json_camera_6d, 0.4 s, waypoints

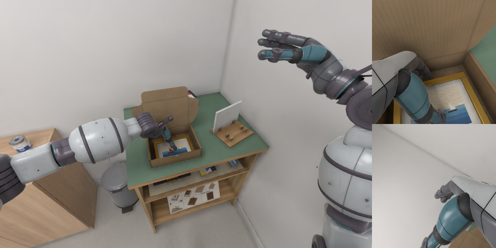R 201 -197 401, -93 -32 19, 36 -65 67, 119, tips 21 -14 152, 30 130 154, 6 130 155. L -76 97 869, 47 70 54, 30 45 -84, 57, tips 21 -8 153, 21 -115 153, 8 -56 101. Base. Head -3 42. Camera 1548, 0 -74 -67
{"right": {"position": [0.201, -0.197, 0.401], "rotation": [0.094, -0.692, -0.715, 0.361, -0.646, 0.673], "gripper": 0.119, "thumb": [0.021, -0.014, 0.152], "index": [0.030, 0.130, 0.154], "middle": [0.006, 0.130, 0.155]}, "left": {"position": [-0.076, 0.097, 0.869], "rotation": [0.833, -0.554, 0.002, 0.299, 0.446, -0.844], "gripper": 0.057, "thumb": [0.021, -0.008, 0.153], "index": [0.021, -0.115, 0.153], "middle": [0.008, -0.056, 0.101]}, "base": [0.000, 0.000, 0.000], "head": [-0.051, 0.732]}

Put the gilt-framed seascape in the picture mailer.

{"right": {"position": [0.202, -0.196, 0.400], "rotation": [0.094, -0.693, -0.715, 0.360, -0.646, 0.673], "gripper": 0.119, "thumb": [0.021, -0.014, 0.152], "index": [0.030, 0.130, 0.154], "middle": [0.006, 0.130, 0.155]}, "left": {"position": [-0.076, 0.098, 0.870], "rotation": [0.831, -0.556, 0.003, 0.299, 0.442, -0.846], "gripper": 0.081, "thumb": [0.021, 0.007, 0.153], "index": [0.022, -0.134, 0.152], "middle": [0.009, -0.054, 0.094]}, "base": [0.000, 0.000, -0.001], "head": [-0.035, 0.721]}
